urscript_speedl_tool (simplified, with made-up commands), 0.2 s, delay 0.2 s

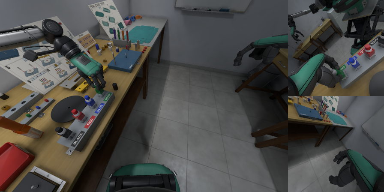R 411 227 336, 0 100 0, -23 0 97, 47, tips 15 16 125, 24 77 125, 6 78 125, -9 41 66, -21 39 60. L -215 315 310, 1 100 0, -92 1 40, 17, tips 19 -31 124, 23 -61 124, 6 -65 126, -10 -40 59, -21 -40 53. Base. Camera 428, 0 78 63, 100 -1 0

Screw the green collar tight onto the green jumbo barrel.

right: speedl(in_tool([0.000, 0.000, 0.000, 0.00, 0.00, 0.00]), a=5)
right: rq_move(131)
right: set_thumb([0.000, 0.000, 0.000])
right: set_index([0.000, 0.000, 0.000])
right: set_middle([0.000, 0.000, 0.000])
right: set_ring([0.000, 0.000, 0.000])
right: set_little([0.000, 0.000, 0.000])
left: speedl(in_tool([0.000, 0.003, 0.000, 0.02, 0.02, 0.89]), a=5)
left: rq_move(254)
left: set_thumb([-0.009, 0.005, 0.002])
left: set_index([0.000, 0.000, 0.000])
left: set_middle([0.000, 0.000, 0.000])
left: set_ring([-0.005, -0.004, -0.007])
left: set_little([-0.002, -0.004, -0.005])
set_base([0.000, 0.000, 0.00])
